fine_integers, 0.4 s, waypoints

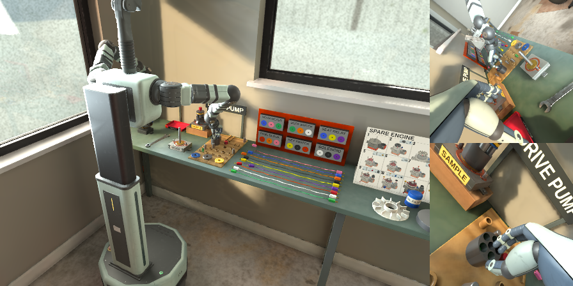R 531 -207 845, 5 1 -100, 100 -1 5, 22, tips 12 22 105, 20 56 106, 5 56 106, -8 34 55. L 518 206 1013, 0 0 -100, -7 100 0, 81, tips 13 10 103, 18 -89 104, 3 -89 105, -11 -90 102. Base. Camera -927 -934 1638, 79 40 -46, 46 -89 2
53056,-20690,84487,22146,21899,707,2151,1220,2199,10506,2024,5609,10590,504,5611,10552,-815,3398,5513,51831,20614,101345,-1160,31361,-29,8060,1261,1032,10331,1774,-8900,10427,337,-8950,10526,-1055,-9012,10209,0,0,0

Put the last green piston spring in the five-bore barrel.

51622,-20435,86078,22947,21155,593,2095,1232,2301,10509,2026,5613,10544,501,5620,10549,-814,3398,5548,51843,20600,101337,-1160,31362,-40,8060,1261,1032,10331,1774,-8900,10427,337,-8949,10526,-1055,-9012,10209,39,46,-1
